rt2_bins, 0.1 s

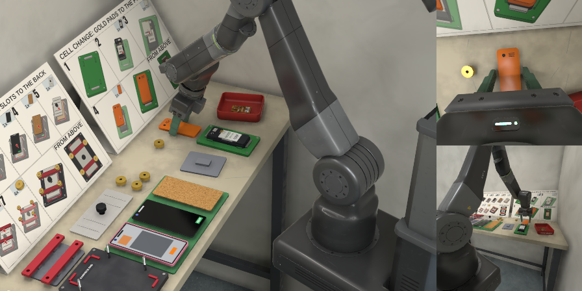R 604 -21 16, 31 10 -94, 29 -96 0, 59. Camera -565 1075 1144, 55 -58 -60, -74 -67 -3

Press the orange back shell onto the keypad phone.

0 128 128 128 128 128 127 212
